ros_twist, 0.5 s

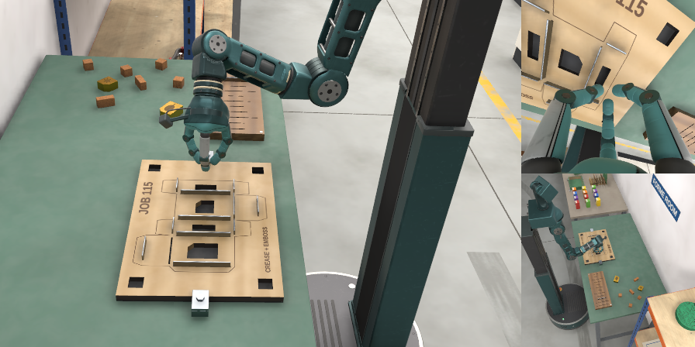R 396 114 78, 0 0 -100, -8 -100 0, 17, tips 0 -17 153, 14 8 152, -15 9 153. Base. Camera 375 1215 853, -7 -80 -59, -100 4 6

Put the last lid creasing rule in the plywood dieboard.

twist: {linear: {x: -0.014, y: -0.269, z: 0.004}, angular: {x: 0.00, y: 0.01, z: -0.63}}
gripper: {position: 0.017}
thumb: {thumb_x: 0.000, thumb_y: 0.000, thumb_z: 0.000}
index: {index_x: 0.000, index_y: 0.000, index_z: 0.000}
middle: {middle_x: 0.000, middle_y: 0.000, middle_z: 0.000}
cmd_vel: {linear: {x: 0.000, y: 0.000}, angular: {z: 0.000}}
